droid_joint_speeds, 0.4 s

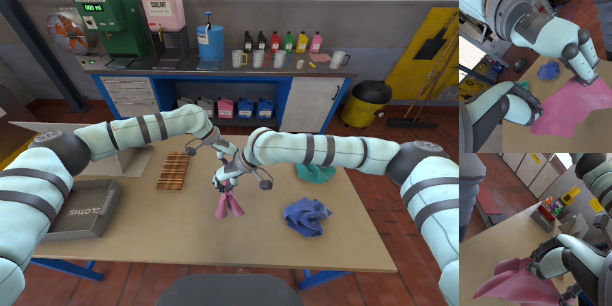R joints 69 43 -72 110 98 -59 6, 375 10 1042, 0 0 -100, 5 100 0, 0, tips 14 36 103, 18 48 104, 4 49 104. L joints 74 38 -72 83 122 -64 -25, 472 6 1042, 0 0 -100, 5 100 0, 0, tips 15 -39 101, 17 -48 105, 3 -47 105. Torso joints 372. Base. Head 0 45. Camera 87 0 1504, 69 0 -72, 0 -100 0

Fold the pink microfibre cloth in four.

[0.00, 0.00, 0.00, 0.00, 0.00, 0.00, 0.00, 1.00, 0.000, 0.000, 0.000, 0.000, 0.000, 0.000, 0.000, 0.000, 0.000, 0.00, 0.00, 0.00, 0.00, 0.00, 0.00, 0.00, 1.00, 0.000, 0.000, 0.000, 0.000, 0.000, 0.000, 0.000, 0.000, 0.000, 0.000, 0.000, 0.000, 0.000, 0.00, 0.00]
